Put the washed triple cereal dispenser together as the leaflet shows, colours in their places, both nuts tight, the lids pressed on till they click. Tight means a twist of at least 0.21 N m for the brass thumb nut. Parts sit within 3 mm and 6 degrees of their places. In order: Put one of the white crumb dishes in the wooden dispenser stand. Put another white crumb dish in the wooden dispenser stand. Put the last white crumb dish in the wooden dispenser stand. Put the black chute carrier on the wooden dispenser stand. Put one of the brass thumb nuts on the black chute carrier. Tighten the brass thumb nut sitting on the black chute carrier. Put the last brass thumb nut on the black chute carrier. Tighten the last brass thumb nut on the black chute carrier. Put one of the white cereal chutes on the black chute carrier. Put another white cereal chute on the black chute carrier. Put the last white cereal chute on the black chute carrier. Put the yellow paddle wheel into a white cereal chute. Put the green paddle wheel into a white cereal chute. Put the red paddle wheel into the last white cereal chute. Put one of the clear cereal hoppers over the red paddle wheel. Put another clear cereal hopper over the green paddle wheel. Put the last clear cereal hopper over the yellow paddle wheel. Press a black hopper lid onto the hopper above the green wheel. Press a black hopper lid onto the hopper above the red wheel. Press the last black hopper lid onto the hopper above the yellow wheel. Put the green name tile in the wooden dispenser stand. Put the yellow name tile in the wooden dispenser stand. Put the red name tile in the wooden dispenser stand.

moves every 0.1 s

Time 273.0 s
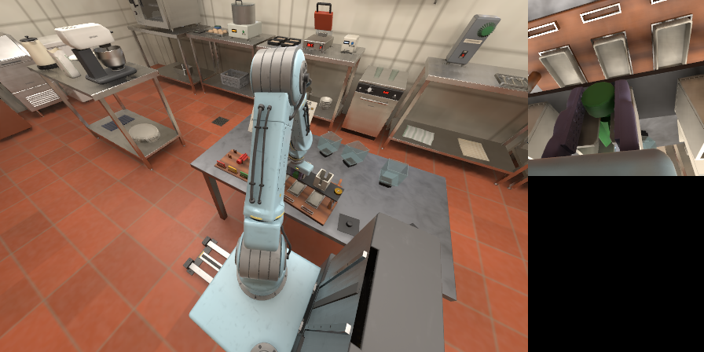C549 R532654384501600500423501564030e506535346

R500500500500500501511
hold
hold
R500499500
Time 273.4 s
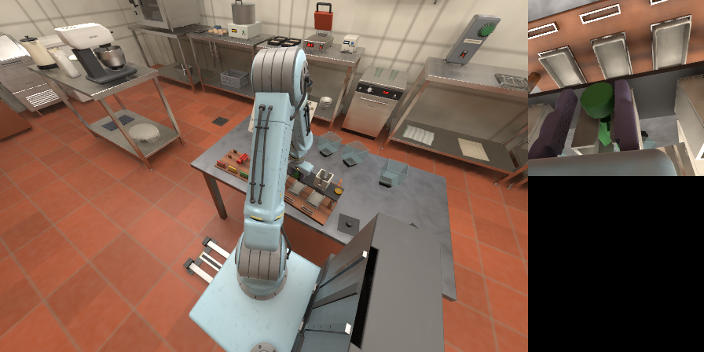C549 R532654384500600500423500564041e507535346

R499494501
R499487501
R499477501
R499472501500500500506
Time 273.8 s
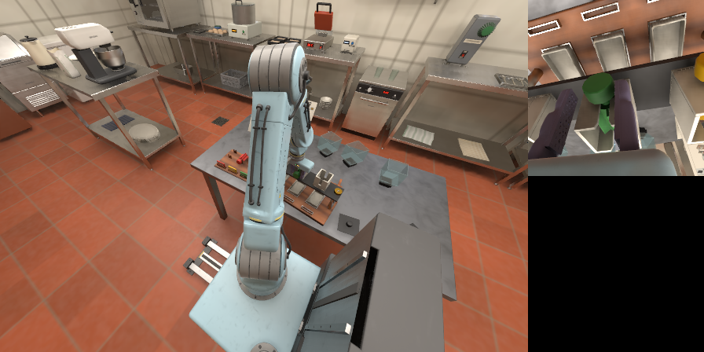C549 R531648384500600500423500564041e505532342

R494477503
R488487508499499500500
R477496517499498500500
R467500524500498500500
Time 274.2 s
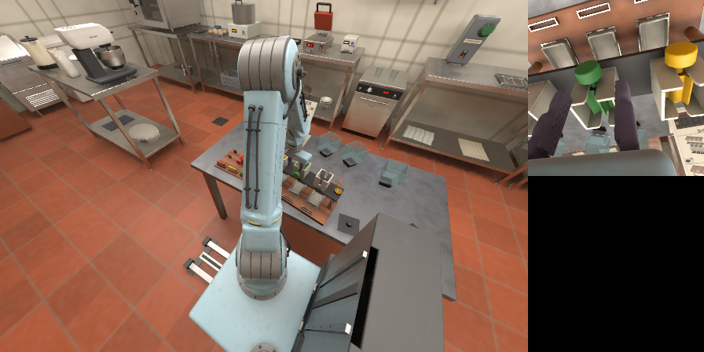C549 R526641388500600499422501563047e501530339

R460501529500498500500
R457501531500498500500
R455501532501497500500
R455503531501497500500
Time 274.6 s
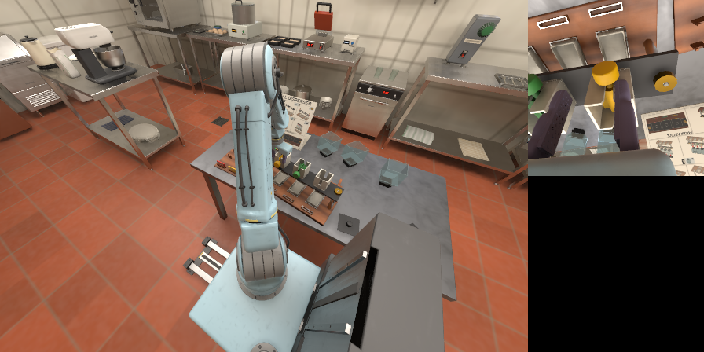C549 R508642401501600500420501560047e491534344

R457509531500497500500
R458516530
R461523528500498501500
R463527527501498501500
